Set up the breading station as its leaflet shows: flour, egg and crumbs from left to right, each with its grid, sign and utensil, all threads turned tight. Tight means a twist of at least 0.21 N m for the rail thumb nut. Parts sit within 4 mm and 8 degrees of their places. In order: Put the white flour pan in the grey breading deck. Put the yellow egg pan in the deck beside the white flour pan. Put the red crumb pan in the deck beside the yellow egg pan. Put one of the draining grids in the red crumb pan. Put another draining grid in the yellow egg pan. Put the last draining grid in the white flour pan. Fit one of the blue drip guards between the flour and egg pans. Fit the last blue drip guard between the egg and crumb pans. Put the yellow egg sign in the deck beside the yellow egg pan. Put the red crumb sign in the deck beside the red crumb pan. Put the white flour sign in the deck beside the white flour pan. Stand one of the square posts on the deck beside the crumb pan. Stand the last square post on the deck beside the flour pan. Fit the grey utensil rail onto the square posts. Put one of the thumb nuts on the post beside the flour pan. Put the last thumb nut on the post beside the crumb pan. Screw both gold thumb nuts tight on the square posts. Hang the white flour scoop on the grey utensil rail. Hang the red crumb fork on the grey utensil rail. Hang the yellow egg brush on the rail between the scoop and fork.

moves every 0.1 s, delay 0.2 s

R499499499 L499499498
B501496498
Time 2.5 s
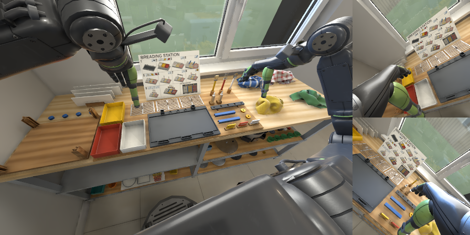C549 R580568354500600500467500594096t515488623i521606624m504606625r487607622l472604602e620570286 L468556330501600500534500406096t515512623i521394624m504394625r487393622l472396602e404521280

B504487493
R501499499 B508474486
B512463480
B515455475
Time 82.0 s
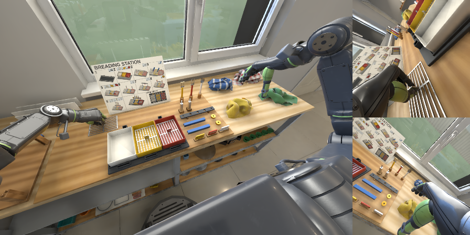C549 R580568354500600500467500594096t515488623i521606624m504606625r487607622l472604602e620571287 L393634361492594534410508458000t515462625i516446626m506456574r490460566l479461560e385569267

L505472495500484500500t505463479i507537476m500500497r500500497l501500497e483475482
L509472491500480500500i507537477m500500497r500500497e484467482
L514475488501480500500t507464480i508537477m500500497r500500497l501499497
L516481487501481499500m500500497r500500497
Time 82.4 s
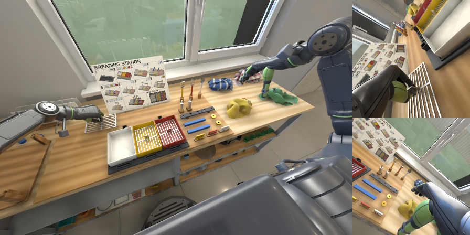C549 R580567354500600500467500594096t515488623i521606624m504606625r487607622l472604602e620570286 L394625361487594533416508446000t514460624i517448625m506456571r490460563l479461557e380560262

L515488489500485499500t509465480m500500497r500500497l500500498
L511492491500489499500m500500497r500499497l500500498
L508496493500491500500
L508496493500491500500m500500497r500499498l500499498
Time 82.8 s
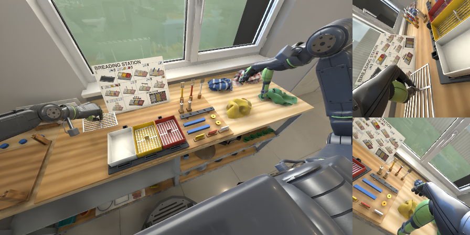C549 R580568354500600500467500594096t515488623i521606624m504606625r487607622l472604602e620571287 L400618356479593530433509426000t512459624i517448626m506456567r490460560l479460554e377544258

L509496490499492499500
L508496490499493499500e502492498
L511496488500489500500t510465480m500499499r499499499l500499499e492509490
L519494483501481500500e486522486
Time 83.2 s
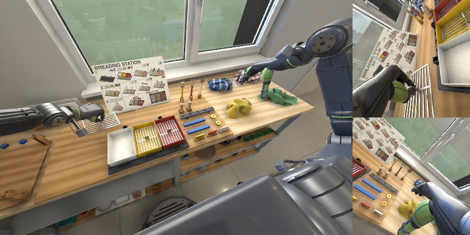C549 R580568354500600500467500594096t515488623i521606624m504606625r487607622l472604602e620571286 L403616353476593527442509419000t512459623i517448626m506456564r490459557l479460552e382530261

L525493479502476500500e490524493
L527495478502474500500e499516505
L528497478502474500500e507509516
L529498477501475500500
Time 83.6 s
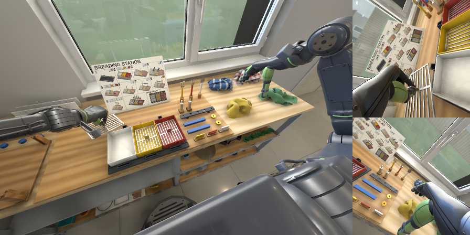C549 R580567354500600500467500594096t515488623i521606624m504606625r487607622l472604602e620570287 L412614346471593521464510407000t513459623i517448626m506455563r490458556l478459551e378537256

L529499476500475500500
L528500476500475500500
L525502477500476500500
L523504480500479500500t511465480i508537477r500499499e525506530
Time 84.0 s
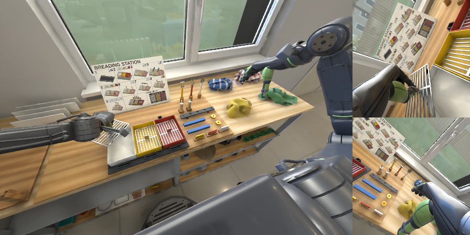C549 R580568355500600500467500594096t515488623i521606624m504606625r487607622l472604602e620570287 L424613336465593511502513401000t513459623i517448626m506455563r490458556l478459551e382540265

L518505484500483500500e523504525
L511506489499488500500e518502518
L506505494499493500500e511500511
L503504496499495500500e507501507
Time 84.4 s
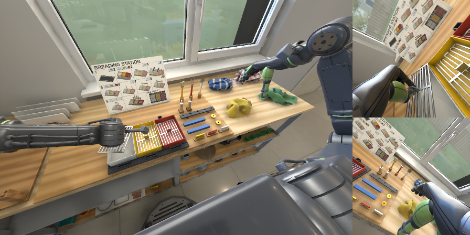C549 R580568354500600500467500594096t515488623i521606624m504606625r487607622l472604602e620570287 L433614327464593501532514406000t513459624i517448626m506455563r490457556l478459551e392542277

L501502497e504502504
L501501497500498500500e503501503
hold
hold
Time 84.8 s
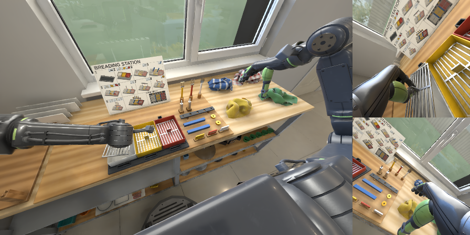C549 R580568354500600500467500594096t515488623i521606624m504606625r487607622l472604602e620571287 L435617325464593497540513409000t513459624i517448626m506455563r490457556l478459551e395543280

Lt512465479
hold
hold
hold
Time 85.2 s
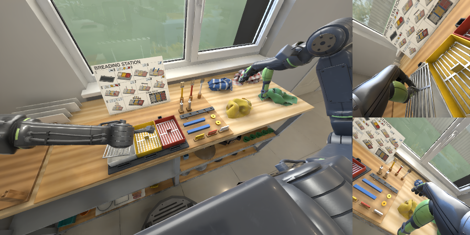C549 R580568354500600500467500594096t515488623i521606624m504606625r487607622l472604602e620571287 L435617325464593497541513410000t513459624i517448626m506455563r490457556l478459551e396544280

hold
hold
hold
hold
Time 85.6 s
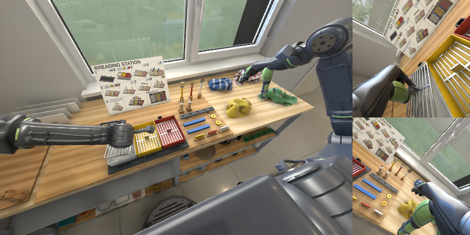C549 R580568354500600500467500594096t515488623i521606624m504606625r487607622l472604602e620571287 L435617325464593497541513410000t514459623i517448626m506455563r490457556l478459551e396544280

hold
L500500499502498501500
L500500499503496501500
L500501498504495502500
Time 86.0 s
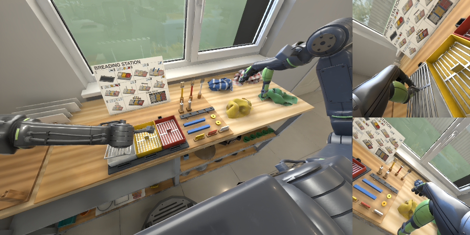C549 R580568354500600500467500594096t515488623i521606624m504606625r487607622l472604602e620571287 L435617325464593497541513410000t514459623i517448626m506455563r490457556l478459551e396544280

L499501498504495503500
L499501498505494503500
L499501499505493502500
L500501499504494502500
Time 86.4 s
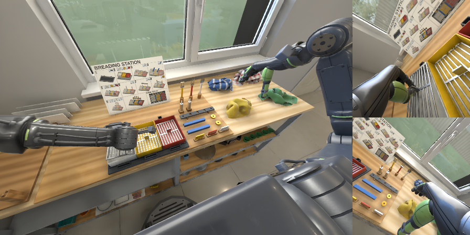C549 R580568354500600500467500594096t515488623i521606624m504606625r487607622l472604602e620571287 L435618325461592500547519414000t514459623i517448626m506455563r490457556l478459551e398546282

L500500498504495502500
L500500498503497502500
L499501498501498501500
L499503499t512465480
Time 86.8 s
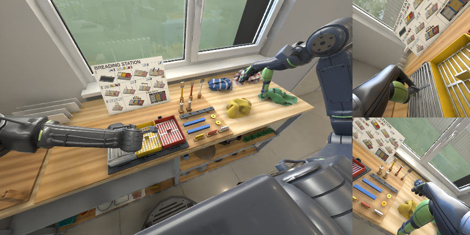C549 R580568354500600500467500594096t515488623i521606624m504606625r487607622l472604602e620571287 L435619325459591502554526420000t514459623i517448626m506455563r490457556l478459551e401548285

L499504499
L499504499501500500500
L500504499
L500505499
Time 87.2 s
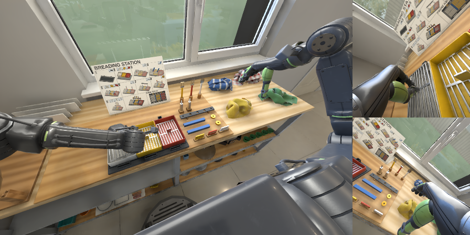C549 R580568354500600500467500594096t515488623i521606624m504606625r487607622l472604602e620571287 L435620325458591502555527421000t515460624i517448626m506455563r490457556l478459551e402550285

L499499499
hold
L499499499
hold
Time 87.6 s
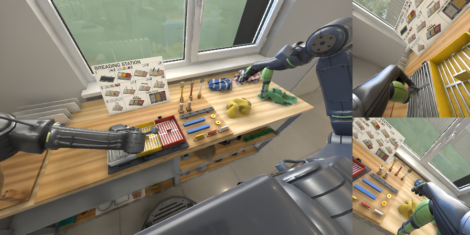C549 R580568355500600500467500594096t515488623i521606624m504606625r487607622l472604602e619571287 L435620325458590503555528421000t515460624i517448626m506455563r490457556l478459551e402550286

hold
hold
L500494498e502495501
L500490498e502488501
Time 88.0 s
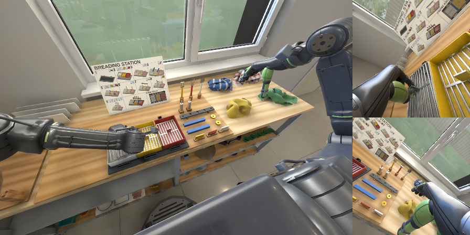C549 R580568354500600500467500594096t515488623i521606624m504606625r487607622l472604602e620571287 L435620325458591503555528421000t515460624i517448626m506455563r490457556l478459551e402550285

L499492499
hold
hold
hold
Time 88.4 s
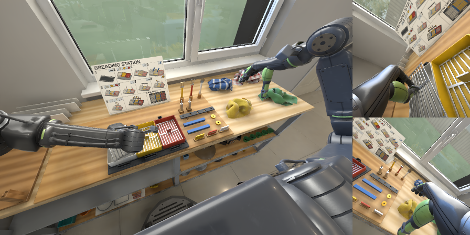C549 R580568354500600500467500594096t515488623i521606624m504606625r487607622l472604602e620571287 L435618325458591503555528421000t517460624i517448626m506455563r490457556l478459551e402547285

hold
L500498499
hold
hold
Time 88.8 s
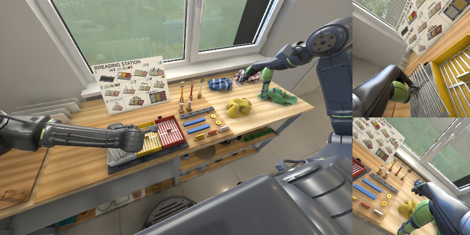C549 R580568354500600500467500594096t515488623i521606624m504606625r487607622l472604602e620571287 L435618325458591503555528421000t517460624i517448626m506455563r490457556l478459551e402547285

hold
L499496499498505500500
L499494499495511499500
L500493499493514498500
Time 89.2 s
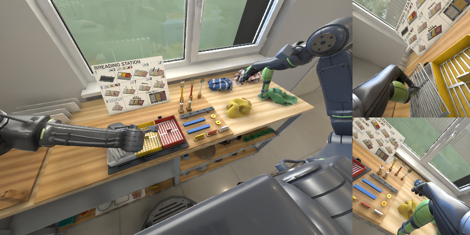C549 R580568354500600500467500594096t515488623i521606624m504606625r487607622l472604602e620571287 L435618325458591503555528421000t517460624i517448626m506455563r490457556l478459551e402547285

L500495499493515498500
L500498499494513499500t506464480
L499501499496510499500e495493494
L500502499498505499500t501465481
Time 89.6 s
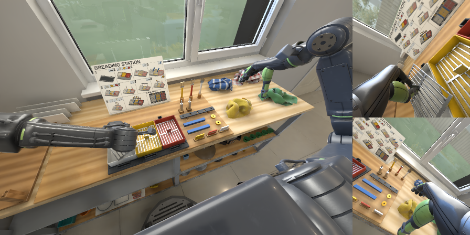C549 R580568354500600500467500594096t515488623i521606624m504606625r487607622l472604602e620571287 L435616325460591502539519410000t521460624i517449625m506455563r490457556l478459551e397542281

hold
Lt499467481
hold
Lt498467481
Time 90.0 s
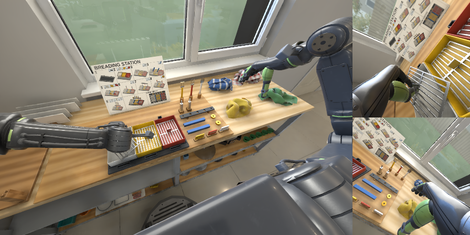C549 R580568354500600500467500594096t515488623i521606624m504606625r487607622l472604602e620571287 L435616325460592502530515406000t524459624i517449625m506455563r490457556l478459551e396541280

hold
L499499499
Lt497467481i509537476
hold
Lt496467482
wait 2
Lt495467481
hold
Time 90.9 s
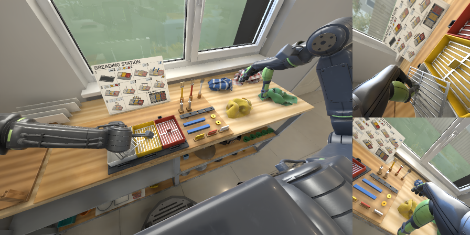C549 R580568354500600500467500594096t515488623i521606624m504606625r487607622l472604602e620571287 L435616325461592502531515406000t523459624i517449625m506455563r490457556l478459551e396541280

hold
Lt494467481i508538475
hold
L499500499500502500500
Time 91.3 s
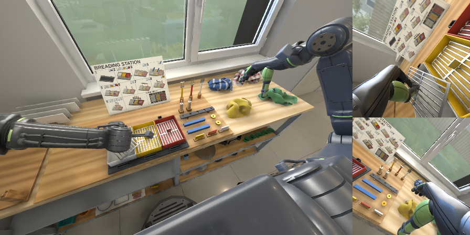C549 R580568354500600500467500594096t515488623i521606624m504606625r487607622l472604602e620571287 L435616325460592502531515406000t522459624i517449625m506455563r490457556l478459551e396541280

L499500499499503500500
L499499499499505499500t493467481
L499500499498507499500
L498500498498509499500
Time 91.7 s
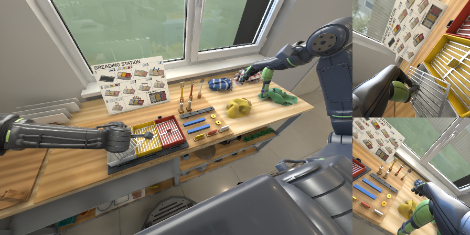C549 R580568354500600500467500594096t515488623i521606624m504606625r487607622l472604602e620571287 L435617325461592502528514405000t522459624i517449625m506455563r490457556l478459551e395540279

L499500498497510498500
L499500499497511498500t492467481i508539474
L498500499497511498500
L498500499497511498500e491495489
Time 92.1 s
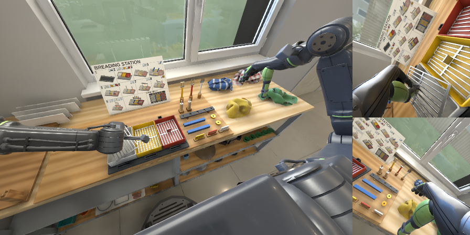C549 R580568354500600500467500594096t515488623i521606624m504606625r487607622l472604602e620571287 L435617325463593503514509401000t522459624i517448625m506455563r490457556l478459551e391539276

L499500499497511498500
L499500499497511498500t492466481
L499501499497511498500
L498500499498510498500
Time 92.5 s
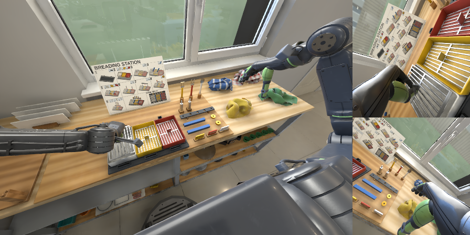C549 R580568354500600500467500594096t515488623i521606624m504606625r487607622l472604602e620571287 L435618325466594505498504400000t520460624i517448626m506455563r490457556l478459551e387538271

L498500499498508498500
L499500499498506499500
L499499499498505499500
L499500499e499496498
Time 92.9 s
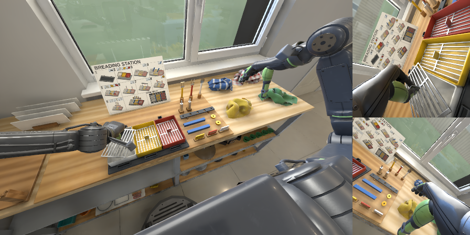C549 R580568354500600500467500594096t515488623i521606624m504606625r487607622l472604602e620571287 L434619325469595506484501401000t517460624i517448626m506455563r490457556l478459551e384537267

L499503499
L500504499500501500500t494466481i508540473
L500505498
L500505499
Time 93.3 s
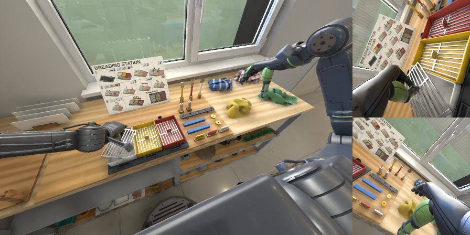C549 R580568354500600500467500594096t515488623i521606624m504606625r487607622l472604602e620571287 L434620325470595505481499402000t517460624i517448626m506455563r490457556l478459551e383537266

L499506499
L499498499
hold
hold
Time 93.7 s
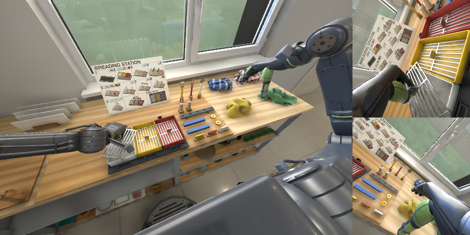C549 R580568355500600500467500594096t515488623i521606624m504606625r487607622l472604602e619571287 L434621326470595506480500402000t513460624i517448626m506455563r490457556l478459551e383538267

Lt511468484i507533477
L499501497t521477489i503512491
Lt514485492i500499502
hold
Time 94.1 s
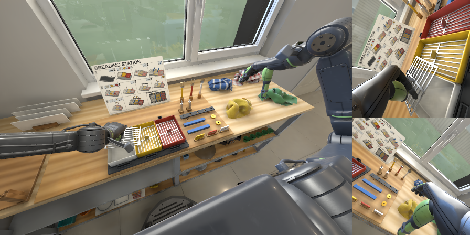C549 R580568354500600500467500594096t515488623i521606624m504606625r487607622l472604602e620571287 L434620325470595506480499402000t507441615i523479608m507453562r490457556l478459551e383538266

L499500499500500499500t508494497i500496503m500500499r500499498l500499499
L498501499501500496500t505501501i499490507m500499498l500499498
L497502498502500494500t504509504i498483511m500499498r500499498
L497502498502500494500t503516507i497476514r500499498l500499498
